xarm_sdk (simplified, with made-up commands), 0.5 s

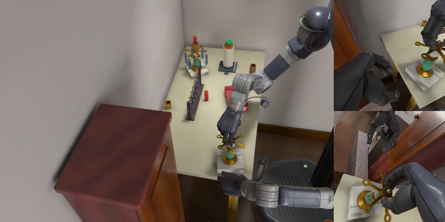R 456 75 172, 1 0 -100, 58 81 1, 22, tips 15 27 124, 24 64 125, 7 65 125, -10 43 56, -22 42 51. L 473 242 142, -20 -50 -84, -92 38 -1, 43, tips 15 -18 124, 24 -76 125, 6 -76 125, -10 -40 66, -22 -39 60. Base. Camera 645 855 1215, 5 -68 -73, -99 5 -11
right.set_servo_cartesian([456.5, 74.8, 172.3, 179.7, 0.7, 144.5])
right.set_gripper_position(198)
right.move_thumb(14.9, 27.4, 124.1)
right.move_index(23.8, 64.3, 124.9)
right.move_middle(6.6, 65.3, 125.3)
right.move_ring(-10.1, 42.7, 56.0)
right.move_little(-21.9, 41.7, 51.3)
left.set_servo_cartesian([473.2, 241.9, 141.9, -179.5, -32.4, -112.8])
left.set_gripper_position(383)
left.move_thumb(15.2, -17.6, 124.4)
left.move_index(23.9, -75.9, 125.4)
left.move_middle(6.1, -75.9, 125.3)
left.move_ring(-9.9, -40.4, 65.9)
left.move_little(-21.7, -38.6, 59.8)
base.move(0.0, 0.0, 0.0)

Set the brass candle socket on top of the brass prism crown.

right.set_servo_cartesian([456.2, 74.8, 172.3, 179.7, 0.7, 144.5])
right.set_gripper_position(320)
right.move_thumb(14.8, 20.9, 124.1)
right.move_index(24.5, 71.8, 124.8)
right.move_middle(6.6, 72.9, 125.3)
right.move_ring(-10.1, 41.7, 60.0)
right.move_little(-20.9, 39.7, 54.3)
left.set_servo_cartesian([473.2, 241.7, 142.0, -179.5, -32.3, -112.8])
left.move_thumb(14.5, -16.9, 124.4)
left.move_index(23.8, -75.9, 125.4)
left.move_middle(6.0, -75.6, 125.2)
left.move_ring(-10.0, -40.4, 66.0)
left.move_little(-21.5, -38.6, 59.8)
base.move(0.1, 0.0, 0.0)
